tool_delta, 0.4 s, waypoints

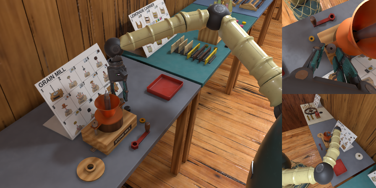R -96 759 905, 8 95 -30, -97 0 -25, 36. Base. Camera 903, 0 63 77, 100 0 0

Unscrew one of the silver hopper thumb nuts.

R507486501472500584499 B500500501
